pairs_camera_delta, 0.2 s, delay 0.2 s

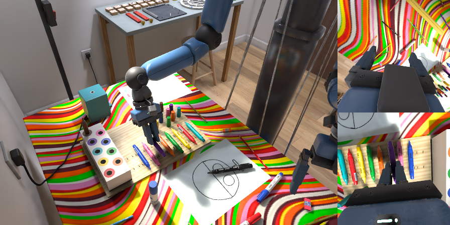R -55 95 865, 22 92 33, -81 36 -47, 15. L 313 170 501, -15 91 40, -91 -29 31, 94. Base. Camera 711, 0 -74 -67

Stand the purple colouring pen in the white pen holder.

R: position x=-31 y=-24 z=-30 rotation rx=+9.0 ry=-14.0 rz=+5.7 grip=-15 | L: position x=+0 y=+0 z=+0 | base forward=+0 left=+0 turn_left=+0.0
